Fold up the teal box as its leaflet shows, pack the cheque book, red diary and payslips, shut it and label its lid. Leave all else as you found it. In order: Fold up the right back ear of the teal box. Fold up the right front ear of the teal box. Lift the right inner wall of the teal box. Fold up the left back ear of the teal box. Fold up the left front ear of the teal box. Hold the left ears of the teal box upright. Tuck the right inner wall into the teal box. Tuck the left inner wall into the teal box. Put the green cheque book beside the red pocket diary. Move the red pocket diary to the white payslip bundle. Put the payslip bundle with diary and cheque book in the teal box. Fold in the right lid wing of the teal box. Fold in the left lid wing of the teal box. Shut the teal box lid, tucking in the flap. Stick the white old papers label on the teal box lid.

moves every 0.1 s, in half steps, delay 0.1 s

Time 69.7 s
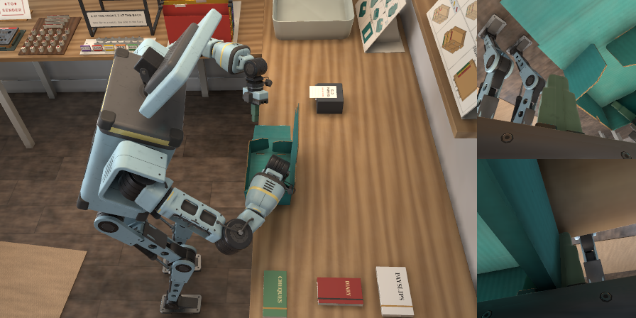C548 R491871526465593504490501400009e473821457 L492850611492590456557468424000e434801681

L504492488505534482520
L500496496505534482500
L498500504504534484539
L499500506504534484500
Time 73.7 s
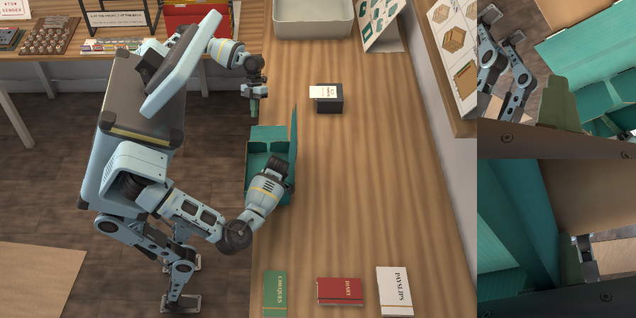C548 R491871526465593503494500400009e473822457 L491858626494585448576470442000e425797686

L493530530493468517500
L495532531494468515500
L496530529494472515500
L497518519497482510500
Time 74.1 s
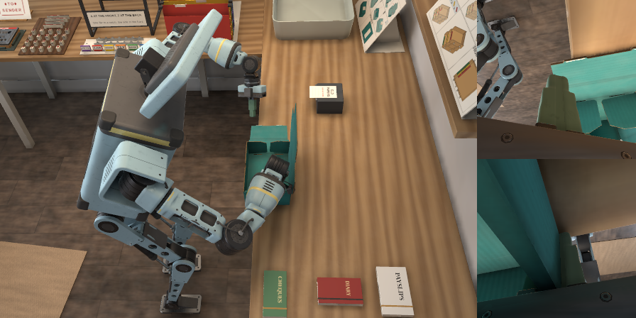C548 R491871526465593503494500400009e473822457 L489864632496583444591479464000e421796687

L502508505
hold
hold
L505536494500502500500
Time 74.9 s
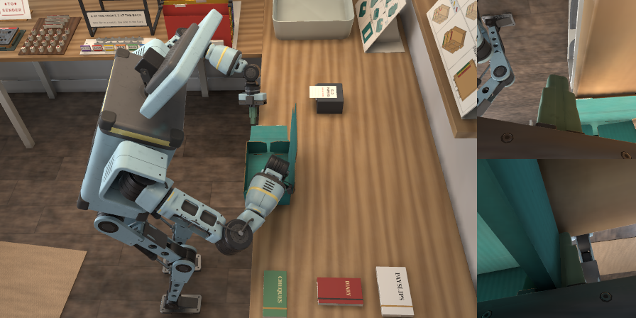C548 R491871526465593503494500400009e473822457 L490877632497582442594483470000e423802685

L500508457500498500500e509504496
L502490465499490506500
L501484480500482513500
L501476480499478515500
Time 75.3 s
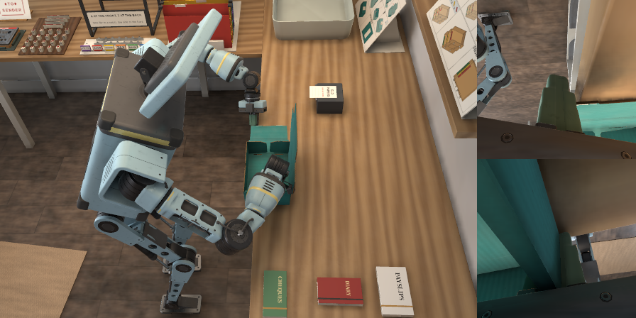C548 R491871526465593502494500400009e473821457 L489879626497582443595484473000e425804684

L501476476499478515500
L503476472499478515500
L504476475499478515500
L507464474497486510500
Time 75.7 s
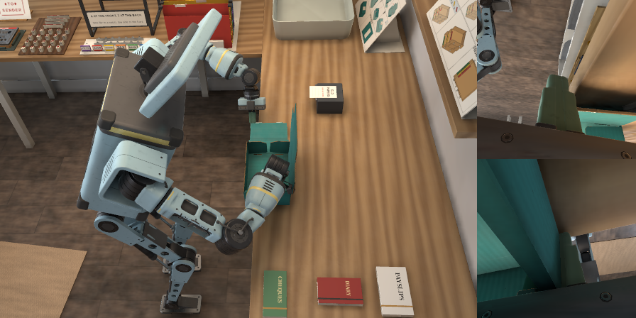C548 R491871526465593502494500400009e473821457 L489874624497582443599495489000e424802685

L508454475498498504500
L509452478501514494500
L509456482505526487500
L509462482504532484500
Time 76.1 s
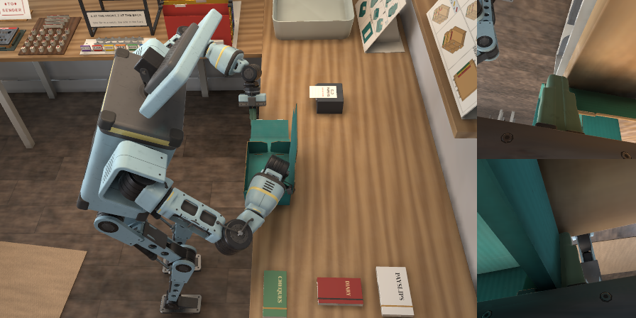C548 R491871526465593503492500400009e473822457 L490865620497582443600497491000e425799685

L509464482504534484500
L509468482505536482500
R486518497500494518500 L509472482505536482500
L509474482505534482500
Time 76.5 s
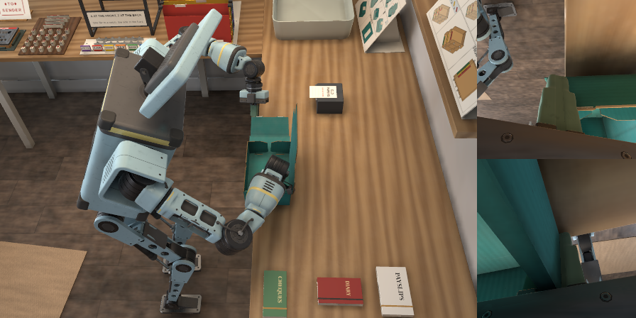C548 R491871526465593503492501400009e473822457 L491857617494584447593486467000e428799684

L509476482505534482500
L508480484505534482500
L508484484504534484500
L506486485504534484500
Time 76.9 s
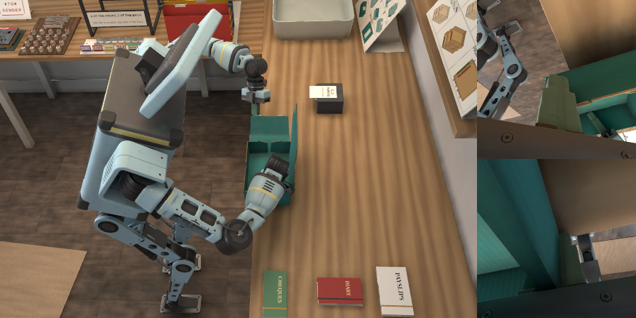C548 R491871526465593503492500400009e473822457 L492852613492587451579475443000e432800683

L503486486504534484500
L503488486505534482500e513494498
L503488486503534481500
L500490487502532483500
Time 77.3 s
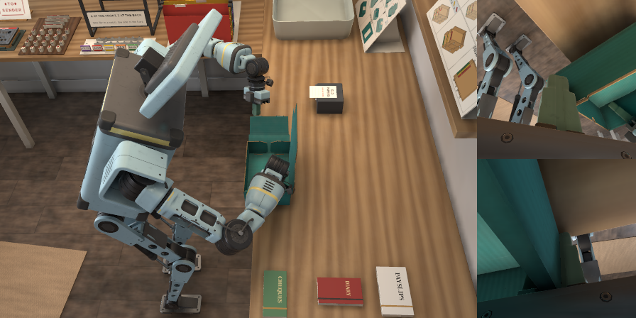C548 R491871526465593503493500400009e473821457 L493849610492590456558468425000e436801681

L499492488504532484520
L497494496505534482500
L497498505505534482539
L500500509505534482500
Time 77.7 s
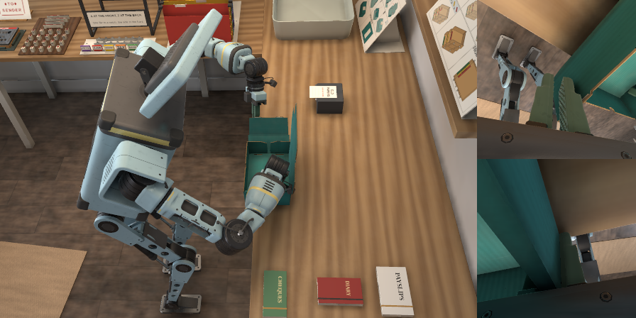C548 R491871526465593502493500400009e473821457 L492847608494592460533464413016e437800681

L501500507504534484530
L504500509504534484500
L507500508504530484500
L504502505503520490500
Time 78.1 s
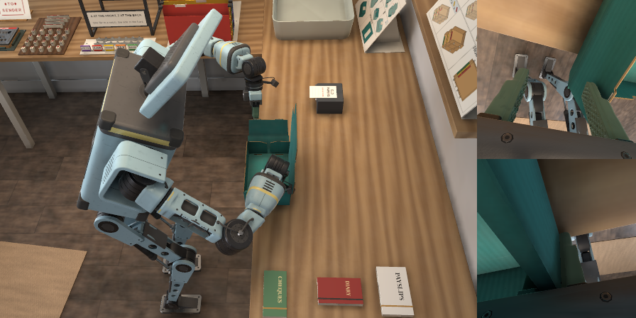C548 R491871526465593502493500400009e473821457 L492847610497593464505464407060e436800681

hold
L502502501
hold
L501500494503500499503
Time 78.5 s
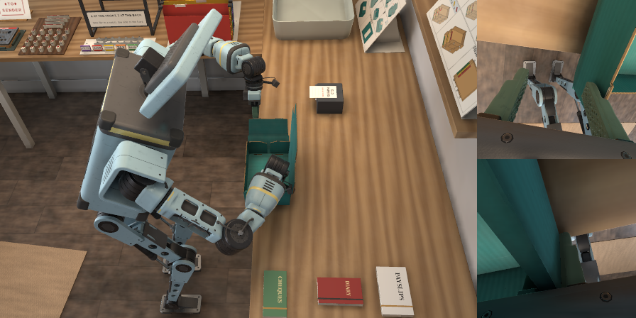C548 R491871526465593502493500400009e473821457 L493847611498594465495465406060e436800681

L495494466516498499503
L489490435526498498500
L492496417516500499500
L496508417497500501500
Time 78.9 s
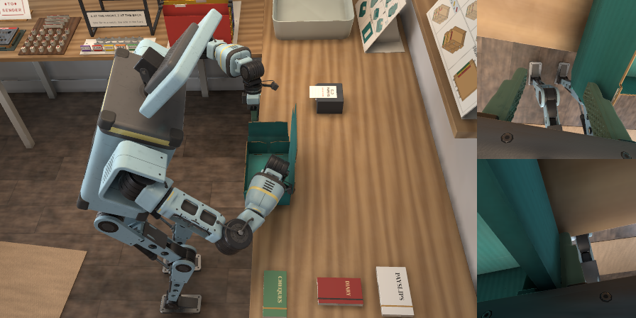C548 R491871526465593502493500400009e473821457 L491846604499597475495475403063e443802677

L498524427
L503538438496500503500e533528463
L512548452501500512500
L520554465504500522500
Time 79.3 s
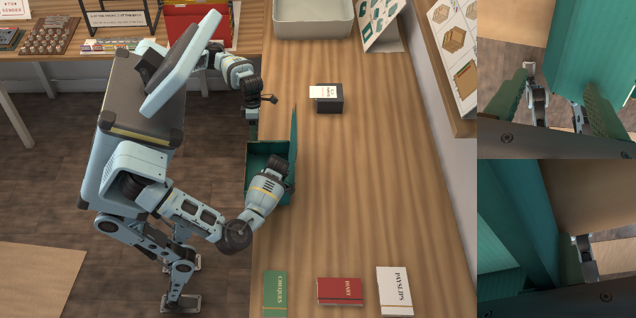C548 R491871526465593502494500400009e473821457 L490850589498597475495475403062e452809668

L517556475508500527500
L508556484510502528500
L502550501513502527500
L500546513516502526495
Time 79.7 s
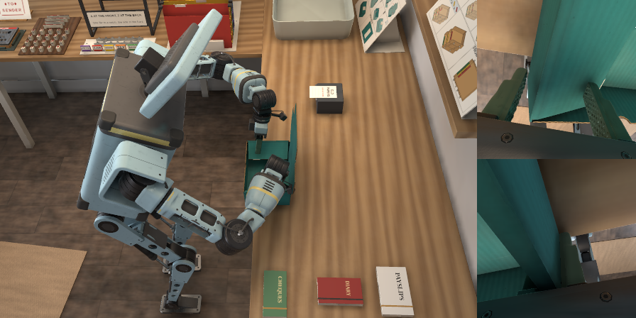C548 R491871526465593502493500400009e473821457 L493861583480596480499479402063e460814658

L501538519518504525500
L503528520517506523482
L504518518517506515500
L503510515515506510479
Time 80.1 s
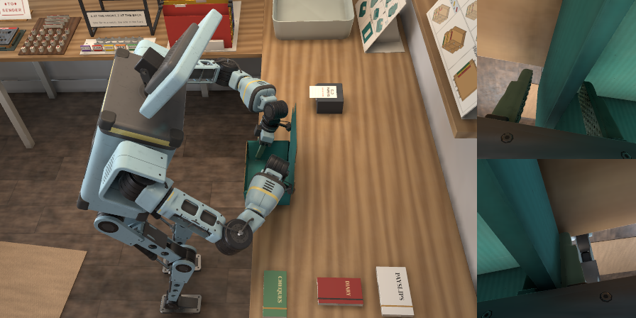C548 R491871526465593502493500400009e473821457 L493868585462592492498491400045e465816650

L503504515512504506500e514488491
R488518494 L503504524511502501470e509482505
L503504524509502500500
hold
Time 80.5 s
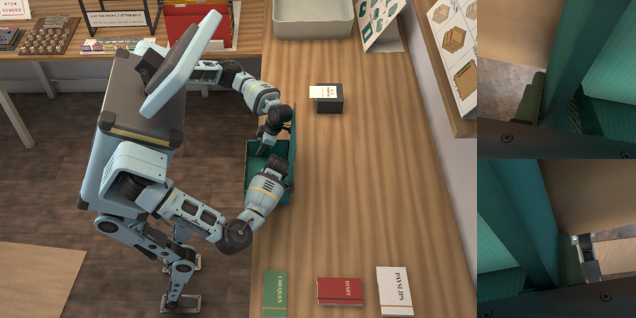C548 R491871527465593503493501400009e474822457 L493869587458591500495497400023e468814648

L502506510
hold
hold
hold
hold
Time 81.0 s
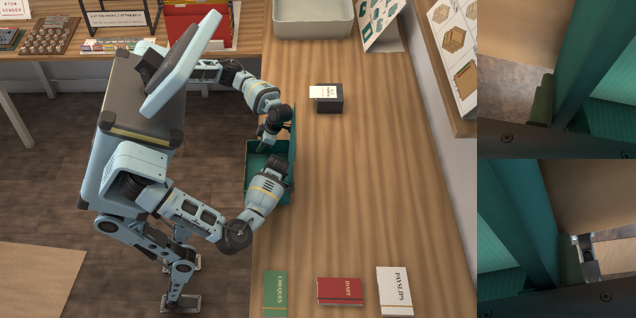C548 R491871526465593503493501400009e473822457 L493868588458591503494500400009e468814647

L502508505500498500507
L502514505
L502520505
L502524505
L502526505
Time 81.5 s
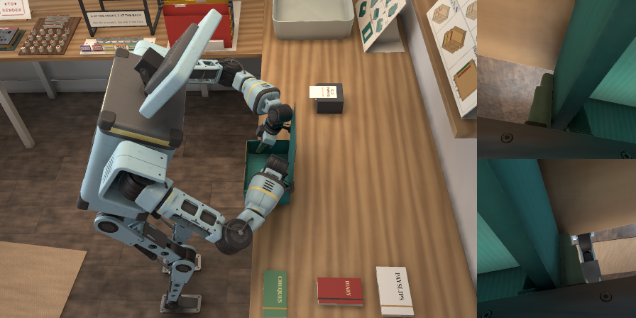C548 R491871526465593503493501400009e473822457 L494869588458591503494500400010e468814647

L502526505
L499528506
L499530506
L497530505
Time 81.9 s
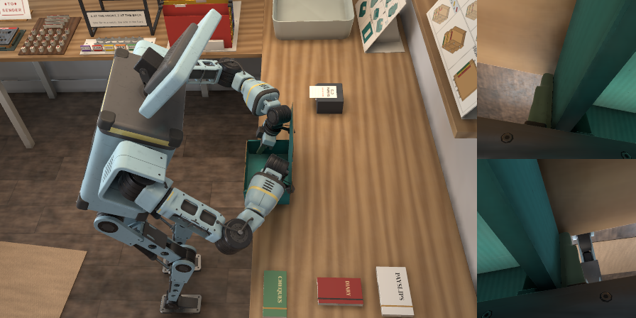C548 R491871526465593503493501400009e474822457 L494871588461592503493500400010e468814648

L495532506
L495532506
L495534506
hold
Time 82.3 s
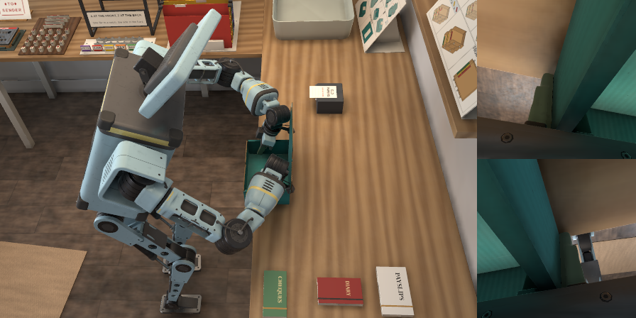C548 R491871526465593503493501400009e474822457 L495871588463593502493500400010e467815648

L492534507
L492534507
hold
L492536507
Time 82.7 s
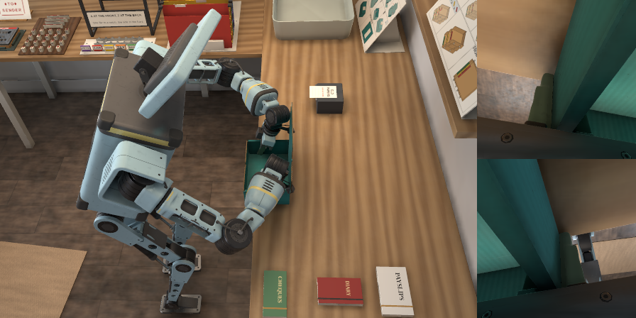C548 R491871526465593503493501400009e474822457 L495872588464593502493500400010e467815648

hold
hold
hold
R489512492 L490522506
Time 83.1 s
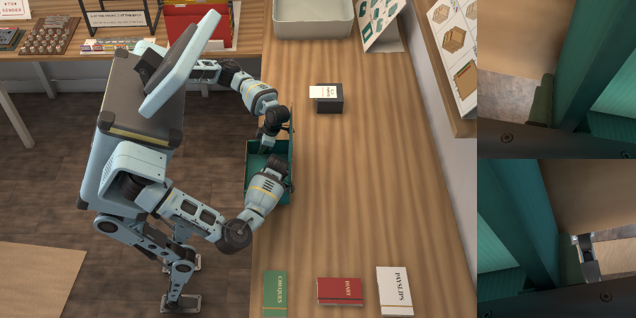C548 R491871526465593503493501400009e474822457 L495872588465594502493500400010e467815648

R493508492 L495512506
R512506490 L513508505
R536508487 L537510503
R551512488 L555514504
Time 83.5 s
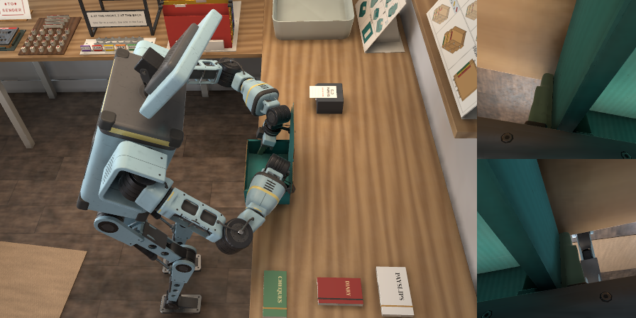C548 R492871526462593503494501400009e474821458 L496871588463593502494500400010e468815647

R554514488 L557516503
R552514487 L555516504
R548514487 L550516504
R531514489 L533516506
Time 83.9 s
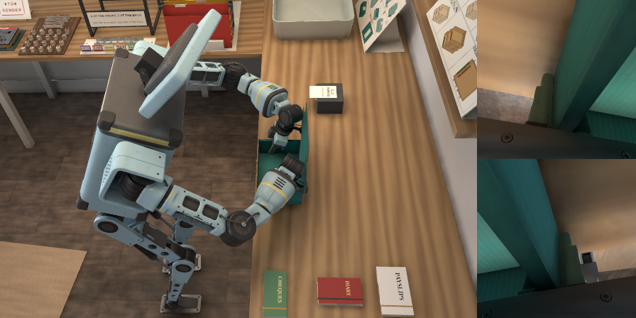C548 R503870526462592503494501400009e477818463 L507871587462593502494500400009e473813640

R509514491499498511536 L512516506502498510536
hold
L499516506502498513500
R502502501502500501500 L503502499499500502500
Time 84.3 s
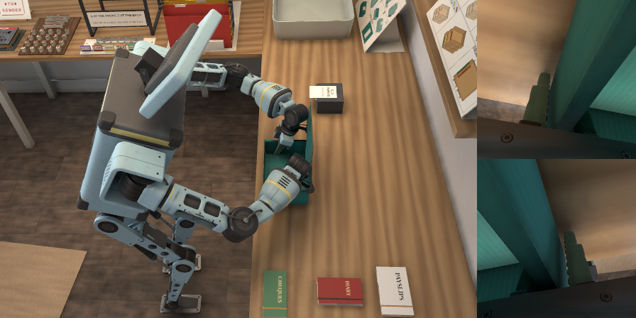C548 R507871525462593503494500400025e479817465 L512871587463593502494500400023e475812637

R504502502500502500500 L503502499
R502502501500502504471
R498502499
hold
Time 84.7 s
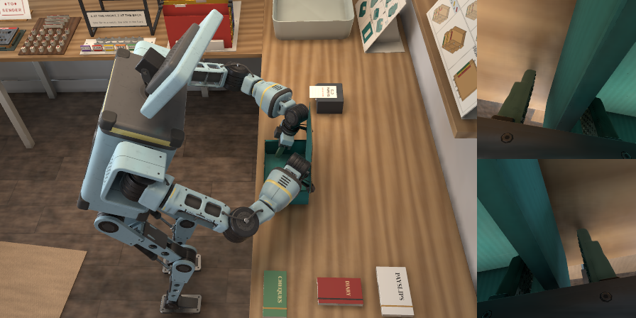C548 R508871525463593503494500400043e479817465 L512871587464593502493500400045e475812638

hold
R498458499500500496529 L493458501500498496500
R497414501500498487500e517452468 L487414502500498487500e497458546
R496392498500494482500e523424460 L483392507499504481500e497438557
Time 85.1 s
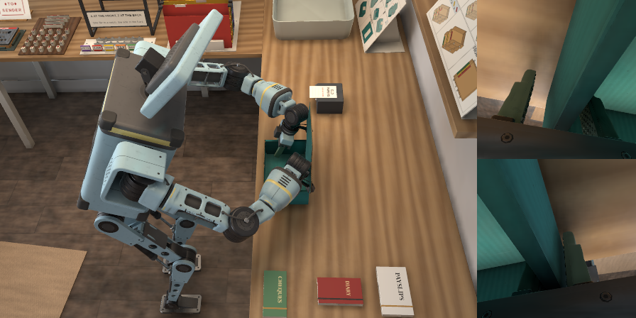C548 R508868525464593502494500400021e479816464 L512868587464593502494500400045e474811639

R489404492500490482540e519426460 L478402511498510483540e495436554
R480424483502480483540e509440457 L476426519496520487540e488452548
R474444473503472486540e500446453 L477448526495530488540e480468546
R470460466505468487537e492460451 L476464528495534488540
